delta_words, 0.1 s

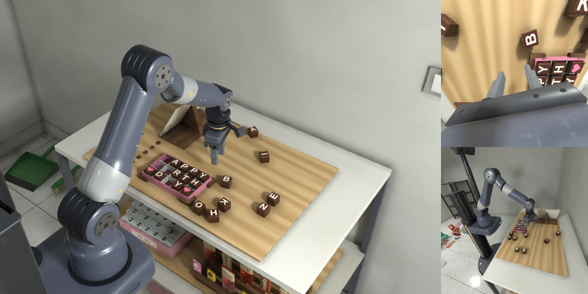R -8 1006 1183, -1 100 1, -36 0 -93, 43. Base. Camera 1085, 0 63 77, 100 0 0

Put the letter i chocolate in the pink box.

R right 46 down 2 away 18 ccw 10 B500500500
